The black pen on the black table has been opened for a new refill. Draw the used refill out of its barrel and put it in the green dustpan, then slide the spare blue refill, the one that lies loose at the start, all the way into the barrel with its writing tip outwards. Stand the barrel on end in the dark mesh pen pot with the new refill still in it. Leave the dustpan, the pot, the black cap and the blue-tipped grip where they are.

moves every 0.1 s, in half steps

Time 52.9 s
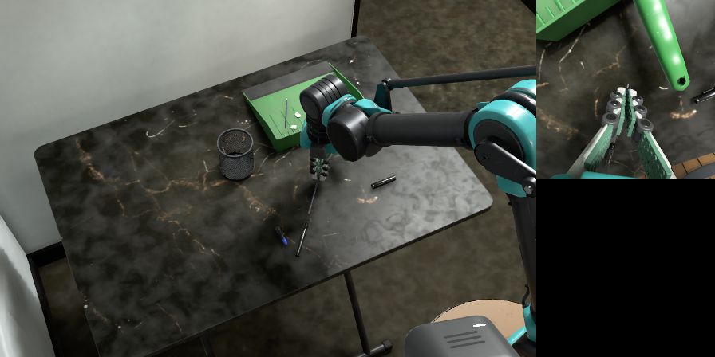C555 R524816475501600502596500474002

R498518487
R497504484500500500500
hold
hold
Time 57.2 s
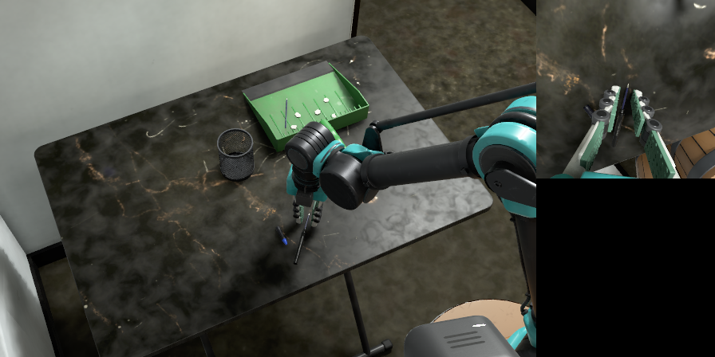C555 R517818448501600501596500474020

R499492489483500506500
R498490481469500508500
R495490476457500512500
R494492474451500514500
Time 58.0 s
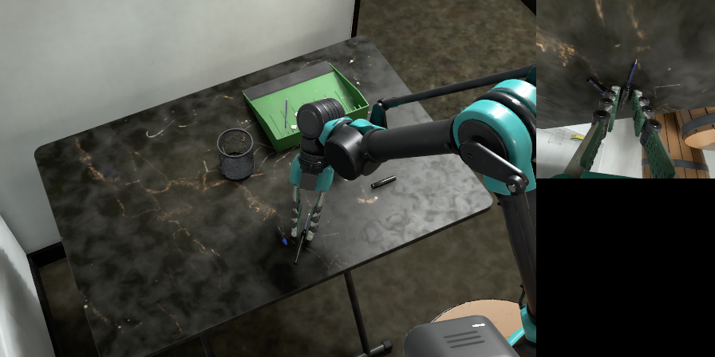C555 R514817439487585449596500474020

R499504489481500507500
R500504496492500502480
hold
hold
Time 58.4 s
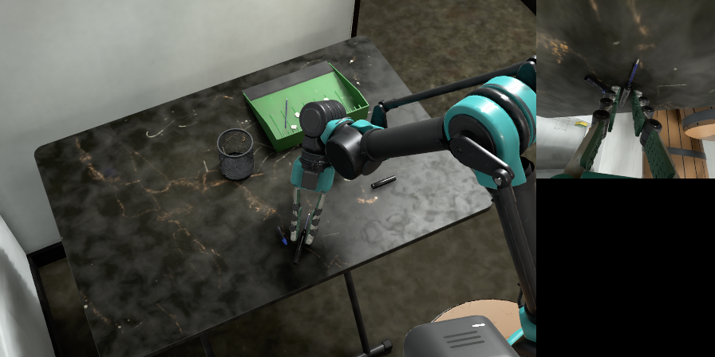C555 R514818437484580442596500474019

R501498497
hold
hold
hold
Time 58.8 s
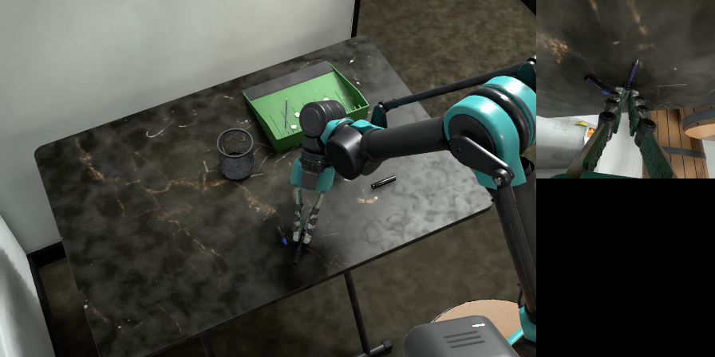C555 R514818437484580442596500474009

hold
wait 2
R501480497
R500458500
R494434507506500499500
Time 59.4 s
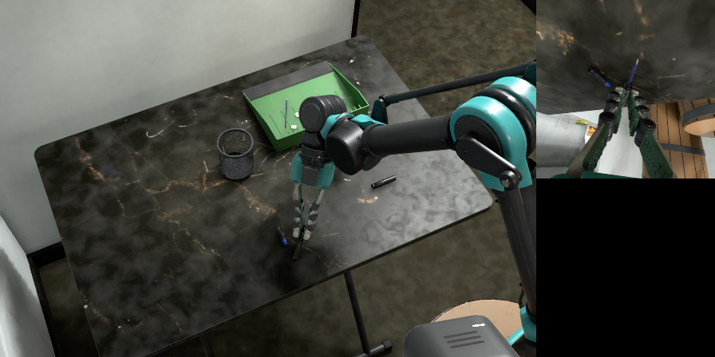C555 R514812438485580442596500474009

R486418518514500498500
R475416532526500494500
R466422545535500490500
R456434556545502487500
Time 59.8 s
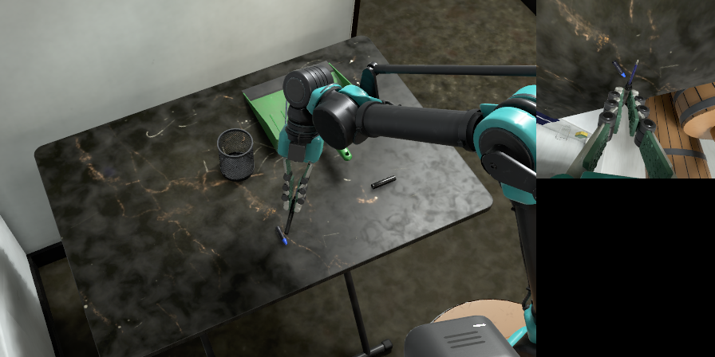C555 R508795446490591460597499474008

R450442563551502487500
R450450566554500488500
R449456569556500487500
R449460569556500487500
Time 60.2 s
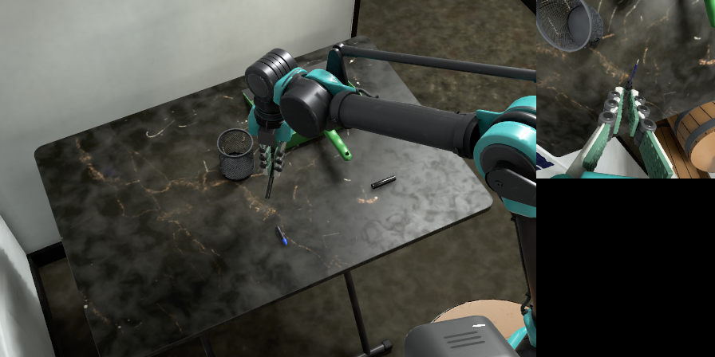C555 R497786461500600497596499473008

R449460569556500487500
R449460569556500487500
R449460569555502485500
R452462567553502486500
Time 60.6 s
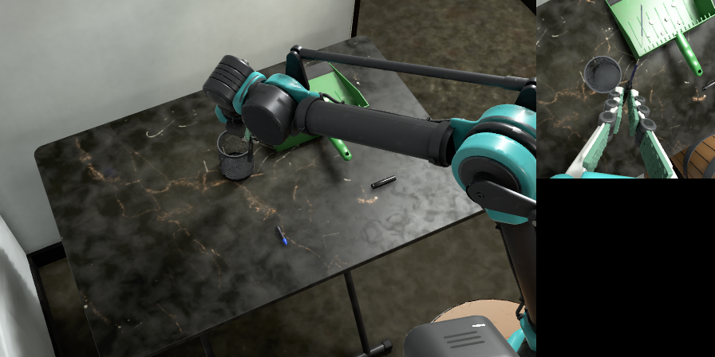C555 R486778476511593535596499472008

R454466562549500488500
R460476550544498490500
R470490539533500491500
R484506523520500495500
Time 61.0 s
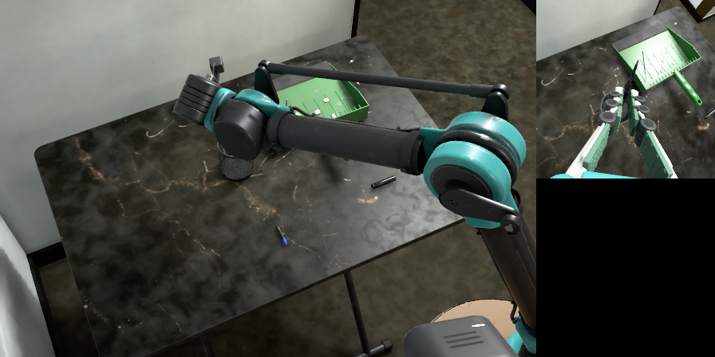C555 R478774486517579558596500472008

R494516510510500498500
R500510500
hold
hold
hold
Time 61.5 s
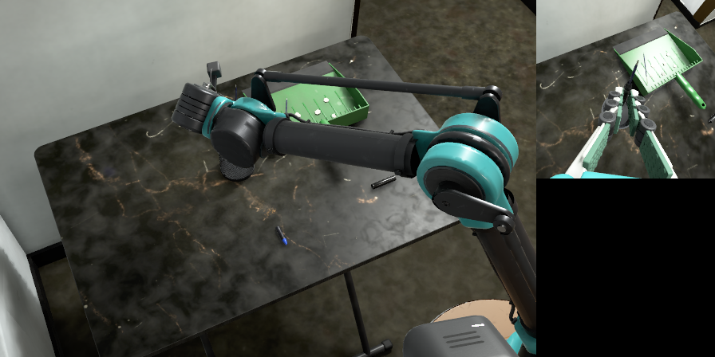C555 R477776486518578560596500472008

hold
hold
R502498499
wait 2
R502496499
hold
R502500499
R502518499
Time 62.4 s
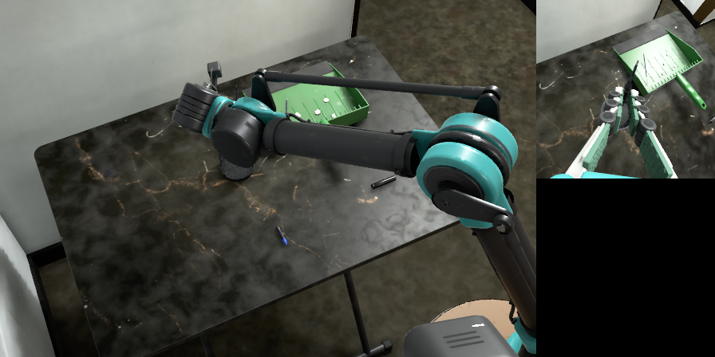C555 R478777486518578560596500472008

R503538501
R503550501
R502556499
R501558497
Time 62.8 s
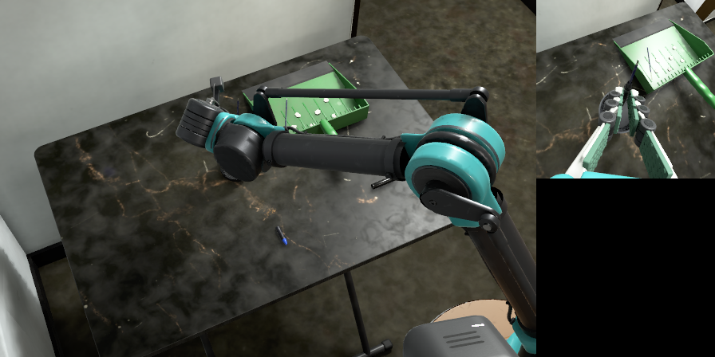C555 R478789487518577561596500472008

R501558497
R502556499
R502554499
R501540497
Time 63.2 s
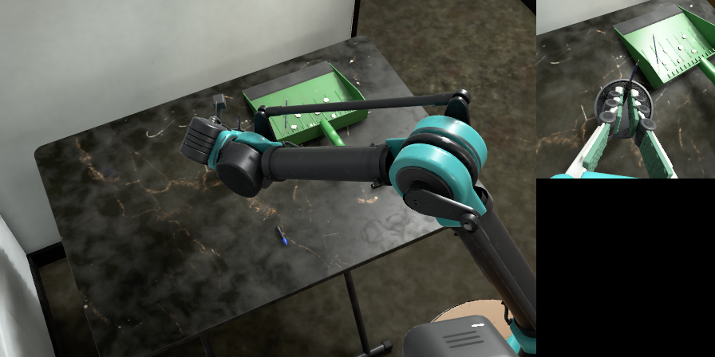C555 R478802487518577561596500472008

R501526497
R501514497
R502510499500500500510
R502504499500500500506
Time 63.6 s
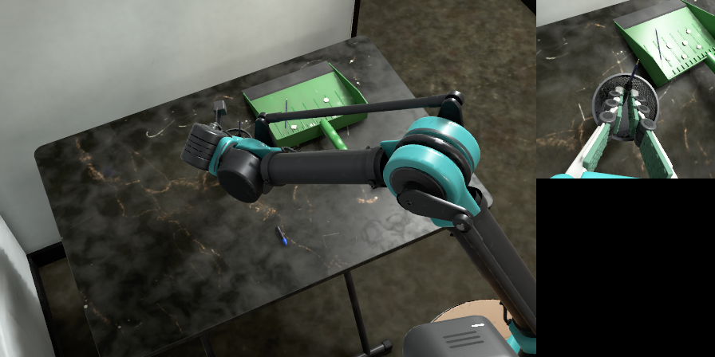C555 R478805487518577561596500472008

hold
hold
hold
hold
hold
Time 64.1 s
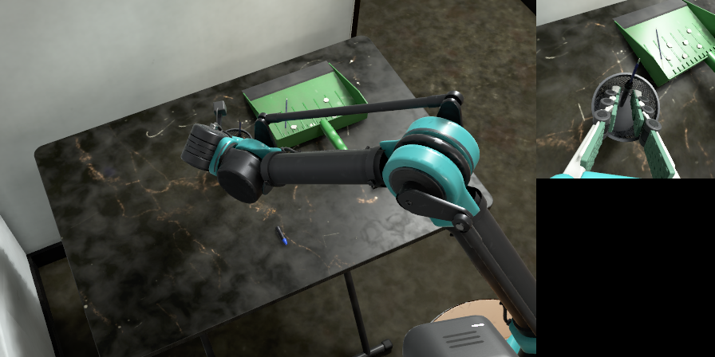C555 R478805487518578561596500472019

hold
hold
hold
hold
hold
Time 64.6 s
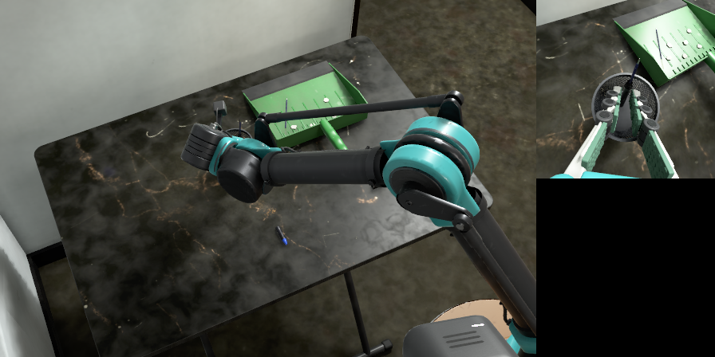C555 R478805487518578560596500472015

R498480492
R498462486
R496448482
R497442479
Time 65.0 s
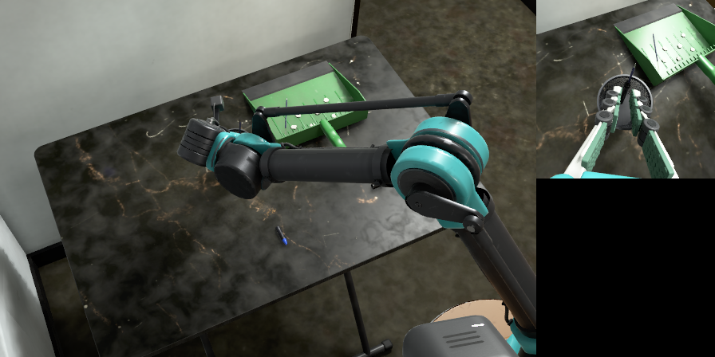C555 R477798484518578560596500472015

R492436469
R490430460501500502537
R487432455
R490440456
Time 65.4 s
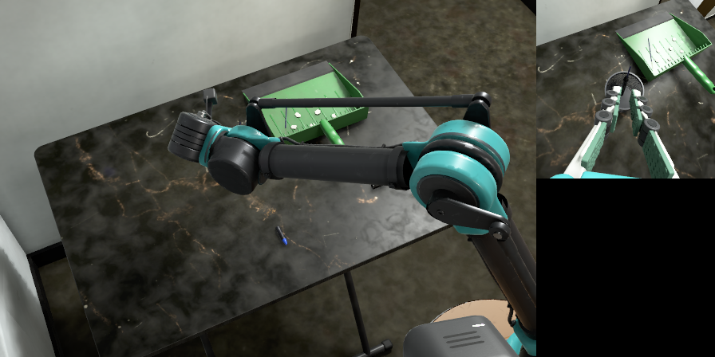C555 R475784476517578560596500472019

R493454466
R496470478
R499484489
R500494496
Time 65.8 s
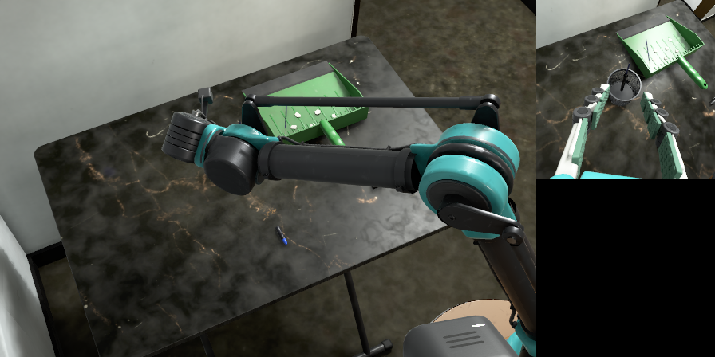C555 R474779472517578560596500472052

hold
hold
hold
hold
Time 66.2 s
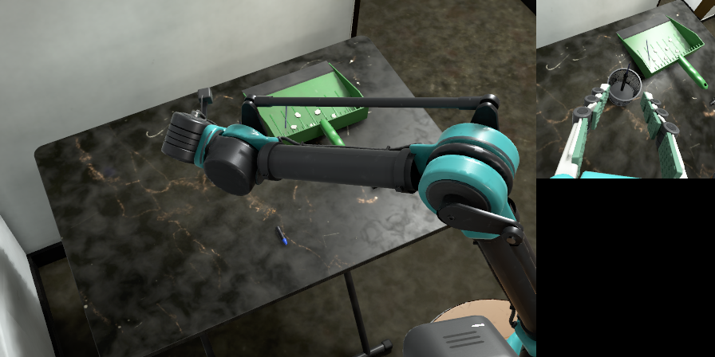C555 R473779472517578561596500472052

hold
hold
hold
hold
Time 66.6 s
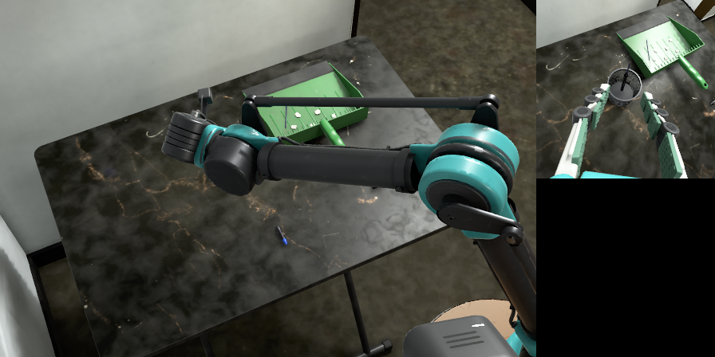C555 R473779472517578561596500472052

done
